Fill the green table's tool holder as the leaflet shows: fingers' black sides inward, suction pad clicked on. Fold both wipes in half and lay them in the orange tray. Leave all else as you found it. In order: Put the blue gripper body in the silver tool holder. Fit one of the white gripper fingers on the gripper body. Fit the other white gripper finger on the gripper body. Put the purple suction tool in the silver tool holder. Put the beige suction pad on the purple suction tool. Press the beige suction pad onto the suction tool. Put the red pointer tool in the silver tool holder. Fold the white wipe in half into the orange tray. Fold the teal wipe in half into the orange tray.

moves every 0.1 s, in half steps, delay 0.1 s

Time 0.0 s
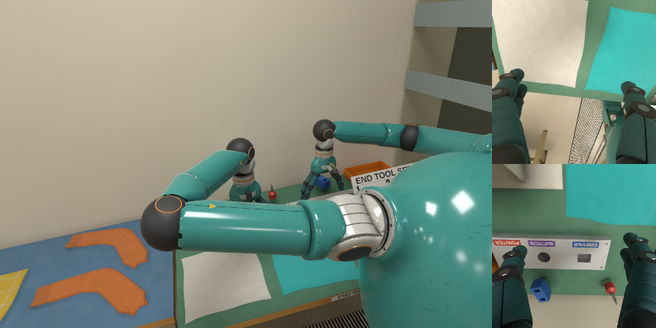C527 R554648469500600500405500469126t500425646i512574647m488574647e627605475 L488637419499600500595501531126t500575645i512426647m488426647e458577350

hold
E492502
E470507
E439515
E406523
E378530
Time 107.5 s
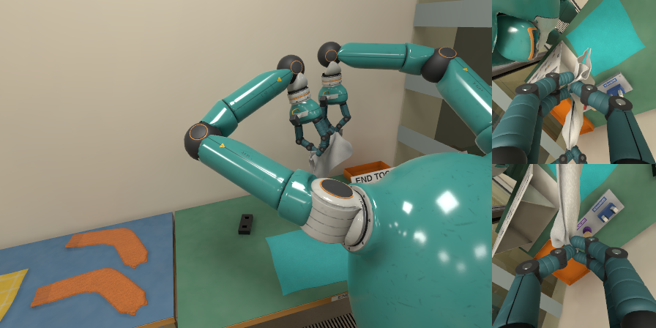C527 R564592475509599494416511553000t500495642i512504645m488505645e632546463 L541592438526595483420531550000t500504641i512492645m488492645e469566413

B510480501
B507485500
B504491500
hold
hold
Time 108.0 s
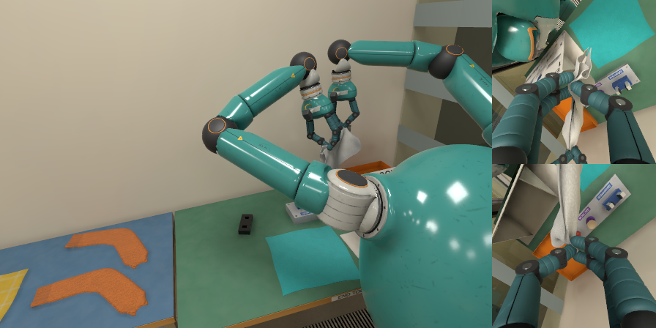C527 R574592484509599494416511553000t500495642i512504645m488505645e640546470 L551592447526595483419531550000t500504641i512492645m488492645e477566419

hold
hold
R503500503
hold
hold
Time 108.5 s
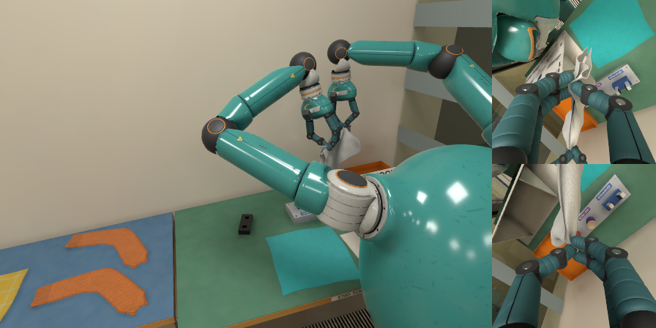C527 R573592483509599494416511553000t500495642i512504645m488505645e640546470 L550592446526595483419531550000t500504641i512492645m488492645e477566419

hold
R500500500 L500500500
hold
hold
hold
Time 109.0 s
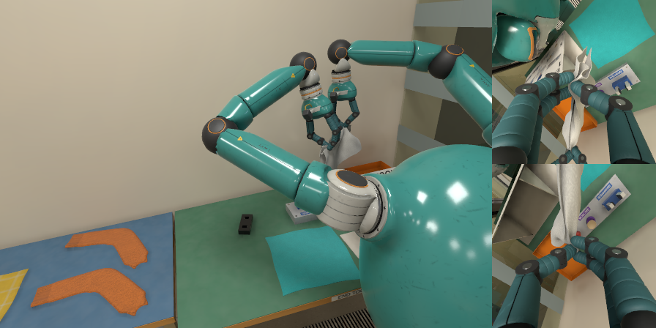C527 R573592483509599494416511553000t500495642i512504645m488505645e640546470 L550592446526595483419531550000t500504641i512492645m488492645e477566419

hold
hold
hold
hold
hold
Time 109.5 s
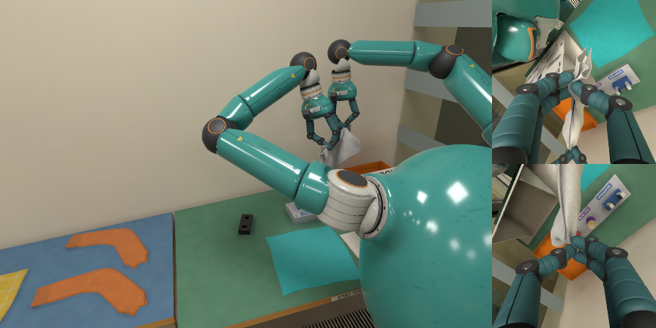C527 R573592483509599494416511553000t500495642i512504645m488505645e640546470 L550592446526595483419531550000t500504641i512492645m488492645e477566419

hold
hold
R508510514500496500500 L514510509499494499500
R518520527499490499500 L532520519497490497500
R527532543499484499500 L547532529497484494500
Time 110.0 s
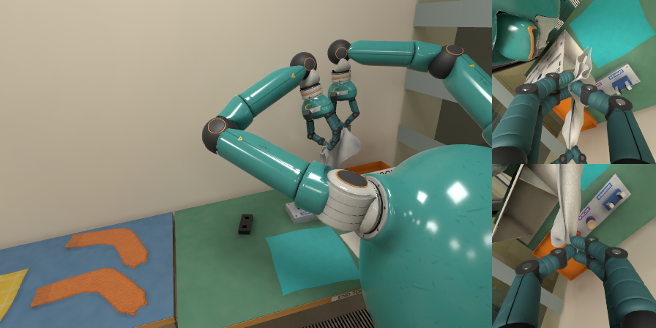C527 R573592483509599494416511553000t500495642i512504645m488505645e641547470 L551592446527595483419531550000t500504641i512492645m488492645e478566420

R533538552500480497500 L557538537496480493500
R537544559500478497500 L565544543496478493500
R538544560499476496500 L570546544497476491500
R538546560499476496500 L571546546497476489500
R537546559500476497500 L572546547497476489500
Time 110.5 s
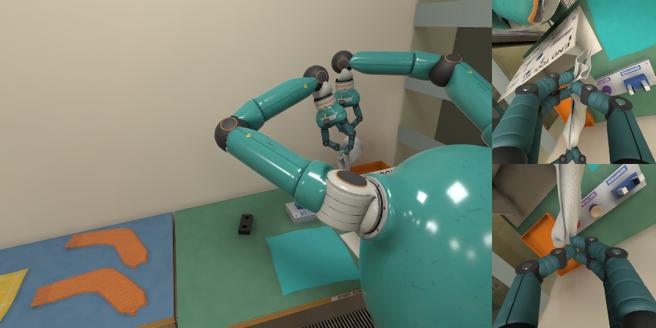C527 R583603498512599495407513535000t500495642i512504645m488505645e645554475 L567603457535593486414538533000t500504641i512492645m488492645e485570430

R537546559500476497500e515522510 L571546548497474491500
R538544558500476497500 L572546547497474491500
R537544556502476496500 L572546547499476490500
R535546555502478496500 L570548547499476490500
R534544553501478499500 L570546547499476490500
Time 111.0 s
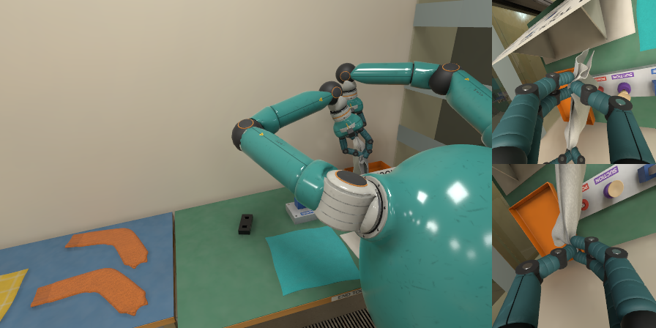C527 R593615513516599497402516514000t500495642i512503645m488505645e649562478 L586615470545589493412546513000t500504641i512492645m488492645e495577441

R534544553501476499500 L571546548502476490500
R536544552502476496500 L571544548502476490500
R534544550502478496500 L571544548502476490500
R534542550500478497500 L570544547502476490500
R533540546501478499500 L565542545500478492500
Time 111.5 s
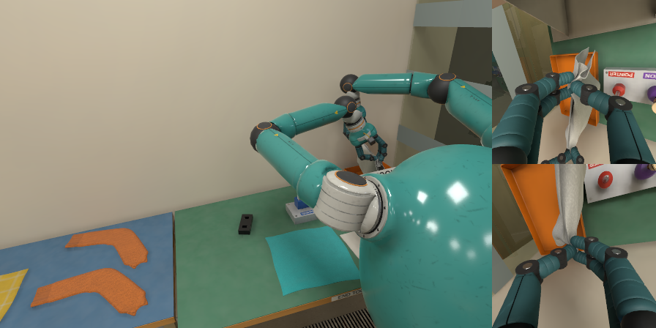C527 R602627527519598501402519493000t500495642i512503645m488505645e651570481 L605627484553585503415553494000t500504641i512492645m488492645e507583449

R527534537503482497500 L556536538502482493500
R519526529503486497500 L543528528502486493500
R512518522501490499500 L533520521500488494500
R510514516500492500500 L525516515500492497500
R504508510 L515510507501496499500
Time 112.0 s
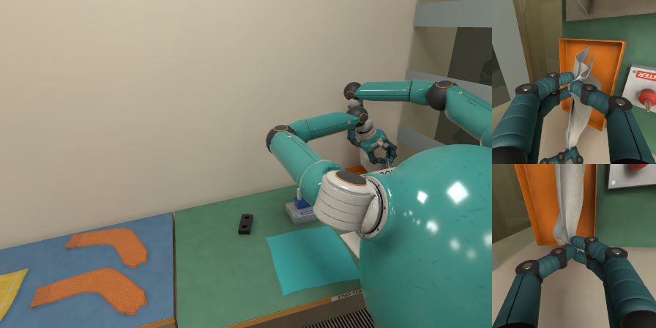C527 R609636536521598504405521479000t500495642i512503645m488505645e651575482 L618636494557581512421558482000t500504641i512492645m488492645e518588453

L507502502501498499500
R497498500
hold
L502500496
hold
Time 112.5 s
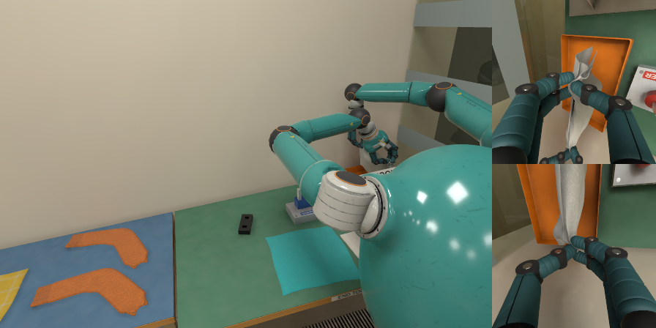C527 R610637538521598504405521477000t500495642i512503645m488505645e651576483 L620637495557581514421559481000t500504641i512492645m488492645e520589454

hold
hold
hold
hold
hold
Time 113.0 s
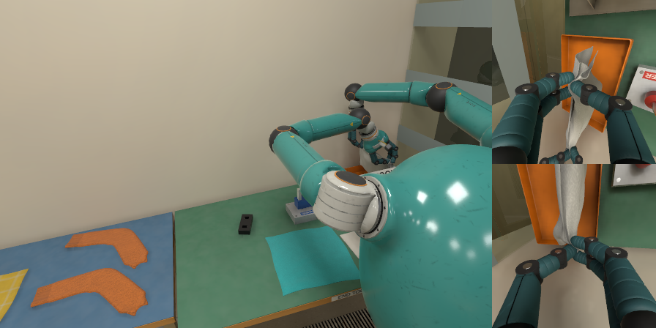C527 R610637538521598504405521477000t500495642i512503645m488505645e651576483 L620637495557581514421559481000t500504641i512492645m488492645e520589454

hold
hold
hold
R494514500 L497516497499500499500
R490532501e493510501 L494532497500500497500
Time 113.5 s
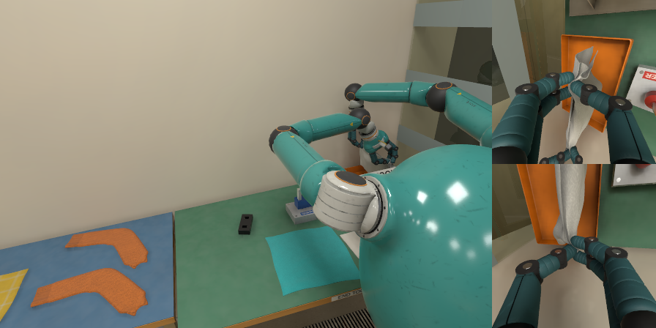C527 R610637538521598504405521477000t500495642i512503645m488505645e651576483 L620637495557581514421559481000t500504641i512492645m488492645e520589454

R489550503e489518503 L493550498502500496500
R489556503 L493560498500500494500
R497560503 L501564499500500494500
R508560506 L513564502502500493500
R527552511 L531554504502500493500
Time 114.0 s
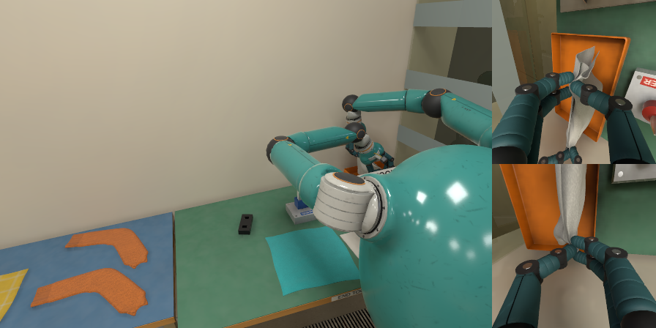C527 R609650538521598504405521477000t500495642i512503645m488505645e649582483 L618650495560579515424562481000t500504641i512492645m488492645e517598453

R542542512 L545544507502500493500
R553534513 L556536510502500493500
R553532513 L559536510500500494500
R552534514 L556536510500500494500
R549538514 L552540508
